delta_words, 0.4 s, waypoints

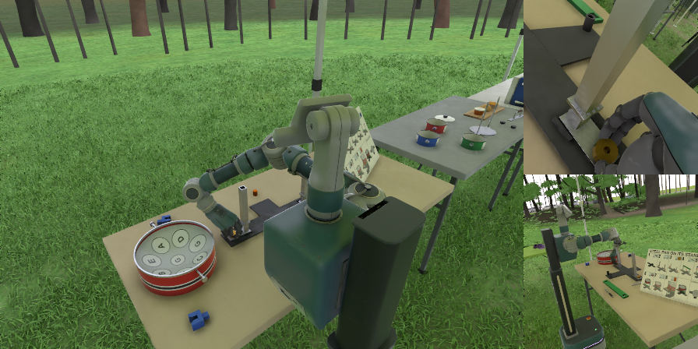R -122 790 888, 10 98 16, 88 -1 -47, 21, tips 14 28 124, 25 64 125, 7 65 125, -10 40 61, -21 40 55. Base. Camera 822, -1 52 85, 100 1 0

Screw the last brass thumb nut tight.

R left 1 cw 25 close 16t505528490i497486495m498484493r500500497l500501497 B500500500
